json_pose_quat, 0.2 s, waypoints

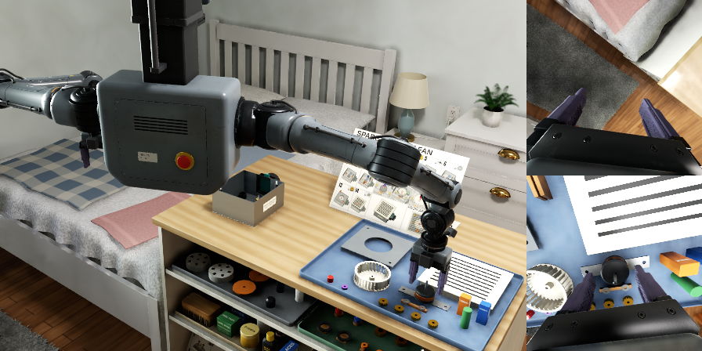R 74 -685 57, 0 0 -100, -43 -90 0, 70. L 331 401 181, 1 0 -100, 0 -100 0, 94. Base. Camera -1273 -488 1004, 88 18 -44, 20 -98 2
{"right": {"position": [0.074, -0.685, 0.057], "rotation": [0.000, 0.976, -0.219, 0.001], "gripper": 0.070}, "left": {"position": [0.331, 0.401, 0.181], "rotation": [0.000, -1.000, 0.002, -0.003], "gripper": 0.094}, "base": [0.000, 0.000, 0.000]}

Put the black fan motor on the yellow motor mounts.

{"right": {"position": [0.074, -0.685, 0.039], "rotation": [0.003, 0.976, -0.220, 0.002]}, "left": {"position": [0.331, 0.401, 0.182], "rotation": [0.001, -1.000, 0.000, -0.005]}, "base": [-0.001, 0.000, 0.000]}
